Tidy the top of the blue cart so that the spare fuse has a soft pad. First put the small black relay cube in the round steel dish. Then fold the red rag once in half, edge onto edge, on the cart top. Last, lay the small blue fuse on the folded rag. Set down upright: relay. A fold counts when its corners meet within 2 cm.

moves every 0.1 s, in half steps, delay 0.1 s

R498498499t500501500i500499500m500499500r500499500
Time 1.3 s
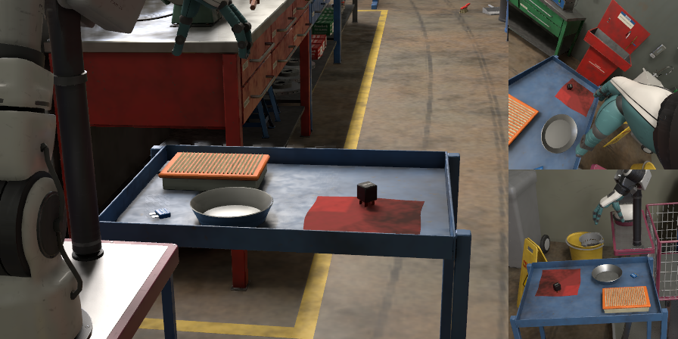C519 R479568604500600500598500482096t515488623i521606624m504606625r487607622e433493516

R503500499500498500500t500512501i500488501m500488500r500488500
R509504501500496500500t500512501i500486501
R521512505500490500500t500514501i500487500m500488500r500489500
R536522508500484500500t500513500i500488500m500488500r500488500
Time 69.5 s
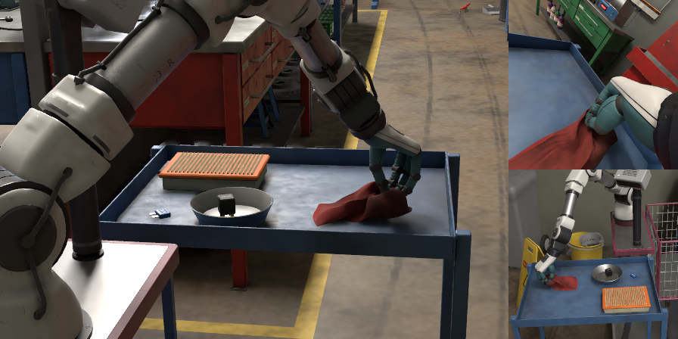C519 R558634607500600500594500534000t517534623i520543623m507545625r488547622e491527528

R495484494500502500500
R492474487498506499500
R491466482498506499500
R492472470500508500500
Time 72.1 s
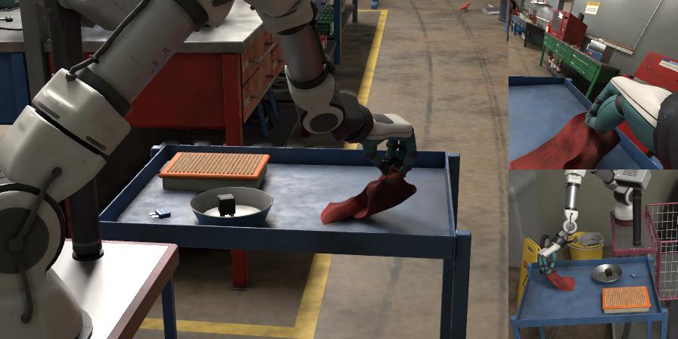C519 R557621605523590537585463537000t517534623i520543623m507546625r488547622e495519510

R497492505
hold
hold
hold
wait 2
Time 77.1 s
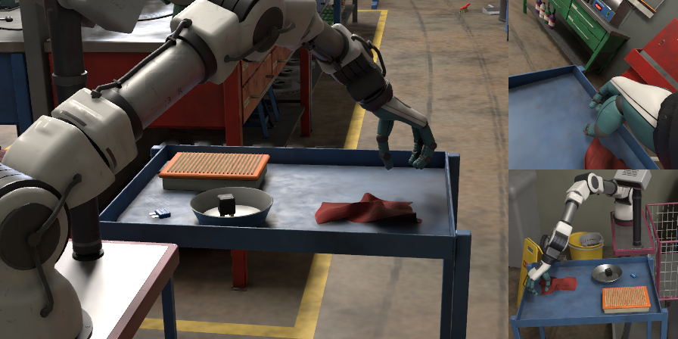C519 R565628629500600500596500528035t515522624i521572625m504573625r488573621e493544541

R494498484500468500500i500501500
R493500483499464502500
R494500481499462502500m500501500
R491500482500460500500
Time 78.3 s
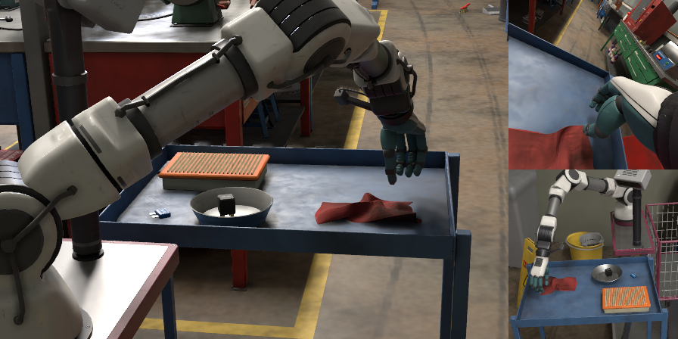C519 R562631618500600497544502590036t515522624i521573625m504573625r488573621e514547512

R493500483499462502500
R493502483499462502500
R493502483500466500500
R493500485500470500500
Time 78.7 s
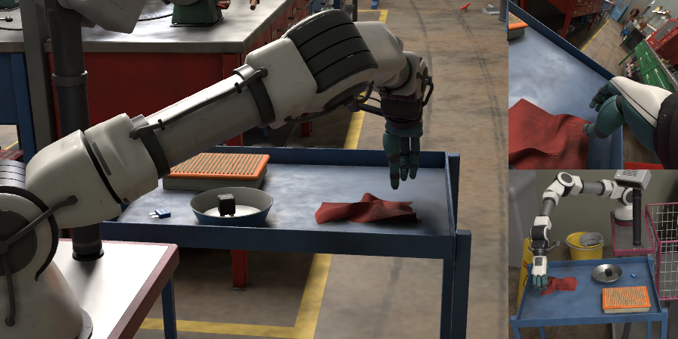C519 R560632615501600497519503598036t515522624i521573625m504573625r488573621e520555504

R495500489499478502500
R496498495499488502500
R497498498500494500500
hold
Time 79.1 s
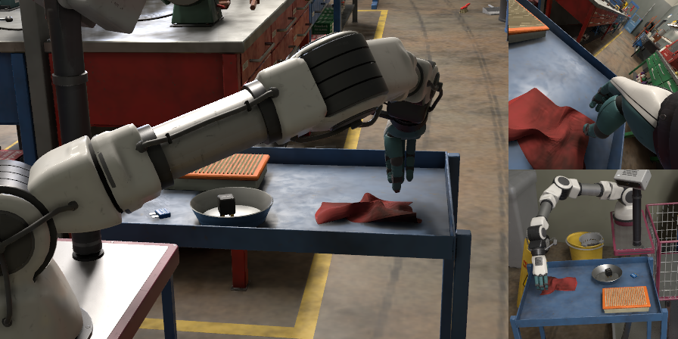C519 R560632613500600497508503600036t515522624i521573625m504573625r488573621e522559502

hold
R498504499
R501512498
R501526498502500501500
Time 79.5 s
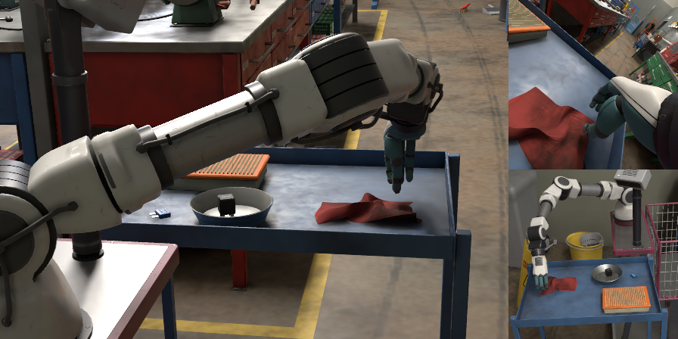C519 R560633613500600497507503600036t515522624i521573625m504573625r488573621e523560502

R501532498e509530497
R502528497
R501518498
hold
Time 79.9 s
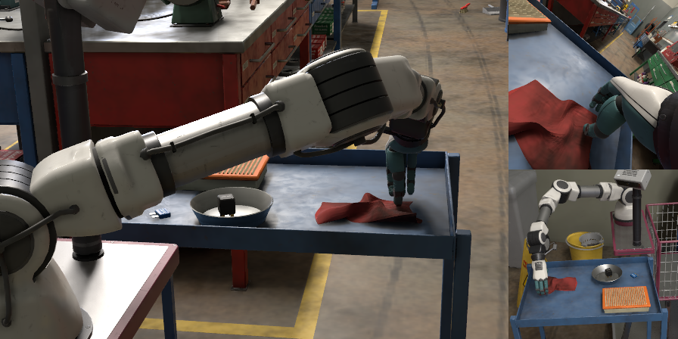C519 R561640613500600497507503600036t515522624i521573625m504573625r488573621e524565502

hold
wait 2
R498498499
R498502499
R498506499
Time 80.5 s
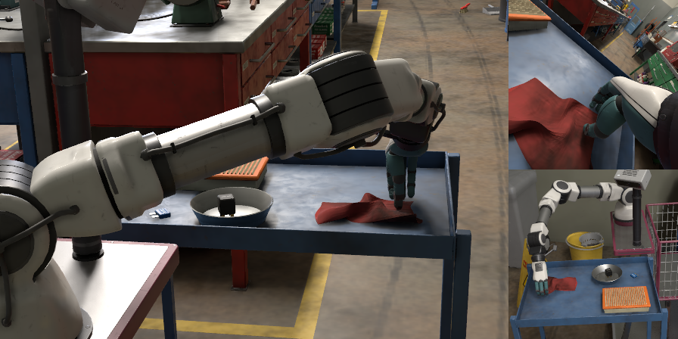C519 R561640613500600497507503600036t515522624i521573625m504573625r488573621e524565502

R498506499
R498508499
hold
Rt499500501i500500501
hold
R498510499
hold
Ri500501500
Rt499500500
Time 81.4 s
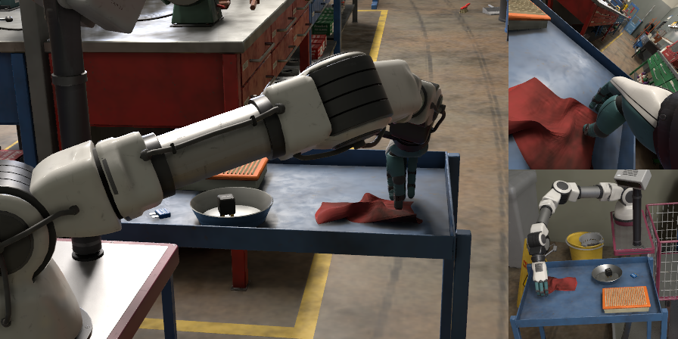C519 R561641613500600497508503600036t515521625i521572625m504573625r488573621e524565502

Ri500502500
Rt499506500i500495500m500495500r500495500
hold
Rt500506500m500495500r500495500
Rt500502499i500494500m500495500r500495500
Ri500494500m500495500r500495500
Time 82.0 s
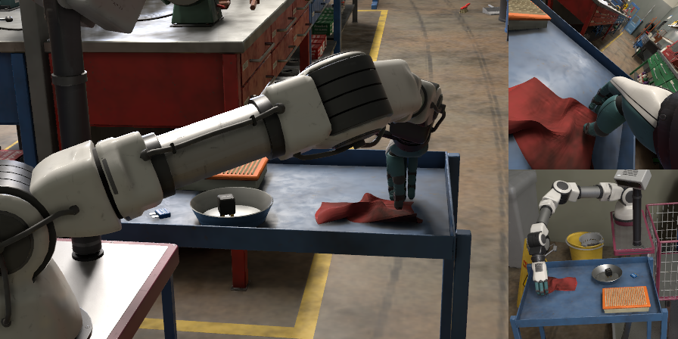C519 R561640613500600497508503600029t515523625i521568626m504567625r488567622e524565503

Ri500494500m500495500r500495500
Rt500501500i500493500m500495500r500495500
Ri500493499m500495500r500495500
Ri500491499m500495500r500495500
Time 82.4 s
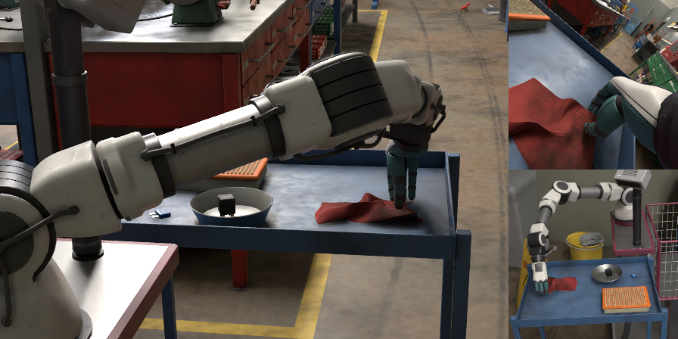C519 R561640613500600498508502600024t515524624i521564626m504561625r488561622e524565502

Ri500491499m500495500r500495500
Ri500492499m500494500r500495500
R496512495497500501500i500491499m500494500r500495500
Ri500491499m500494500r500495500
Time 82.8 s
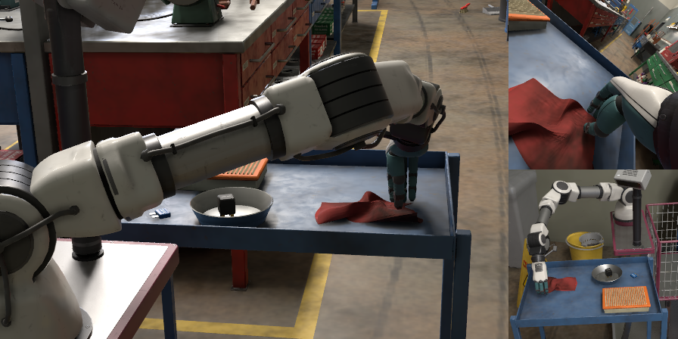C519 R561640614500600499508501600018t515524625i521559627m504554626r488554622e524565502

Ri500491499m500494500r500495500
Ri500490497m500495499r500495500
Rt501515497i499489496m500496498
R498510496t502525493i498489495m501494496
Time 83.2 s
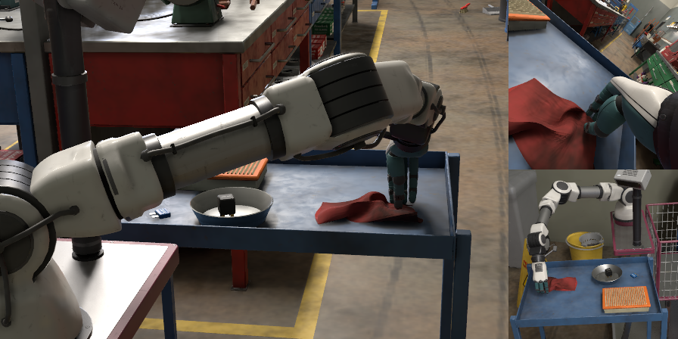C519 R561641613500600498508502600007t515525624i521546624m504548625r487548622e524565502

Rt503532489i498489494m501492495
Rt503525491m501493497
Rt504524491i499489494
R497506501t504523491
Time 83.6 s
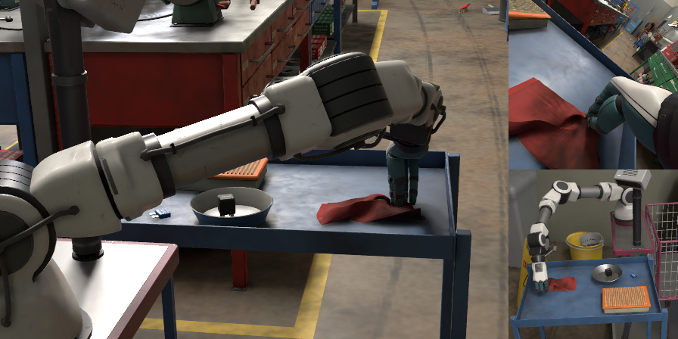C519 R561641613500600497508503600000t514537622i521544623m505544623r488547622e524565502

hold
Ri498487493
R498496499
R498494499500502500500
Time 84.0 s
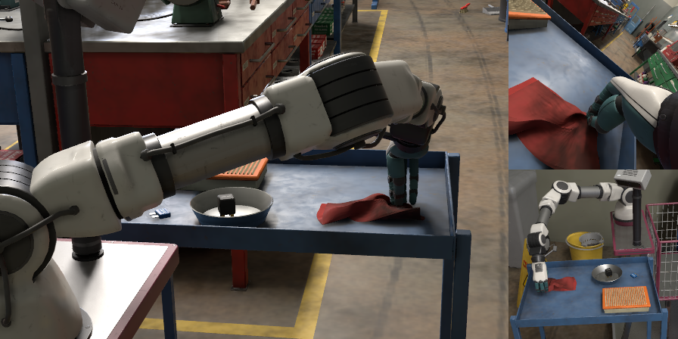C519 R561641613500600497508503600000t514539622i521545624m505543623r488547622e524565502

R498492496503504499500
R497480493503506499500
R498466489503508499500
R499458487503510499500
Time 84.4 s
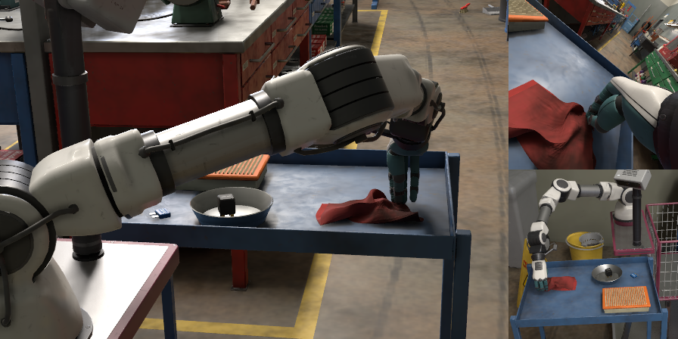C519 R561637612500600499512501599000t515539622i521546624m505543624r488547622e524561500

R501464488503508499500
R499480494
hold
Ri498489494m499499497r500504500
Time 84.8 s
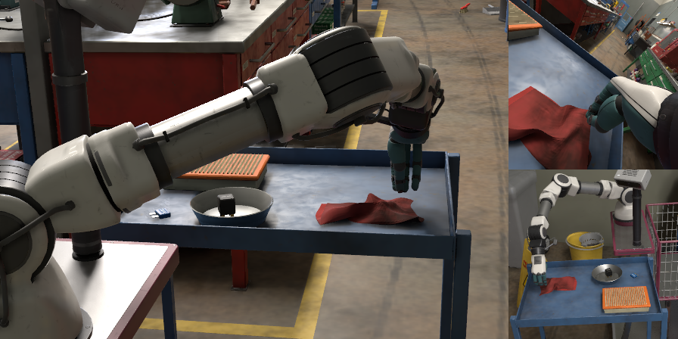C519 R561633610500600500515500599000t515539622i521546624m505543624r488547622e523557498

Rt503518493i499490495m500500498
R498496499500498500500t502511495i499496497m499504500r500507500
R500498500500494500500t500495500i498509501m499515502r499514501
R501500498500486500500t499479502i498524502m499527504r500517500
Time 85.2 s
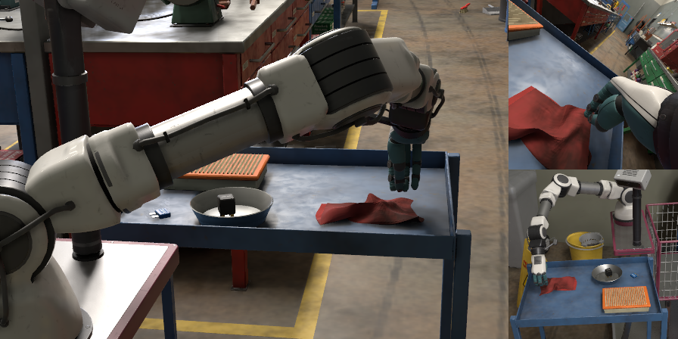C519 R561633610500600500514500599000t515542621i523549624m504551624r487556622e523558498

R504502498500476500500t500476503i500523502m500521502r500518500
R507502497501472498500t500483502i499519501m500514500r500512499
R507504497500470500500m500505499
R504502498500470500500
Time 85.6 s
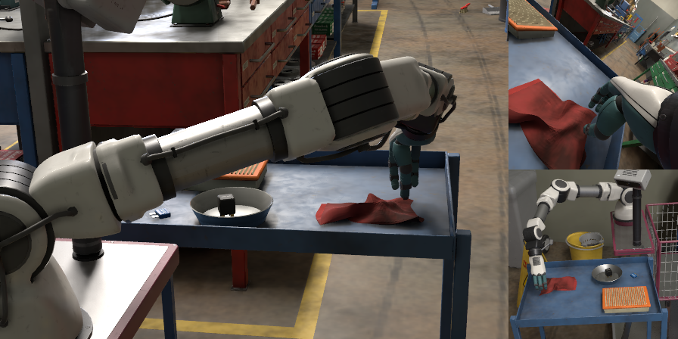C519 R563634610500600500494500600040t515519624i522574626m504574626r487574621e526567498

R504502498500472500500
R503500499500478500500t500501500i499499499
R503500499500486500500
R500498500500492500500
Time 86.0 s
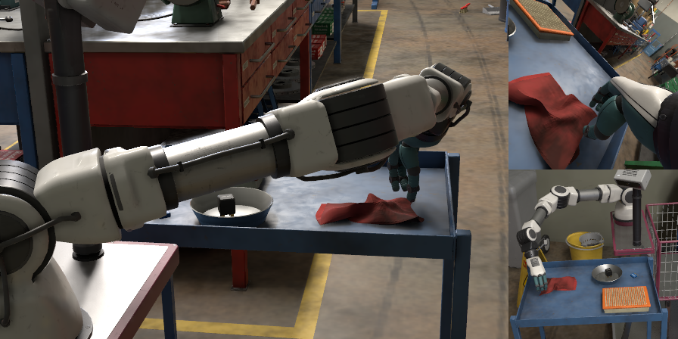C519 R564635610500600500478500597040t515519624i521574625m504575626r487574621e526573501

hold
hold
hold
R496502499500498500500
R494508498501494498500
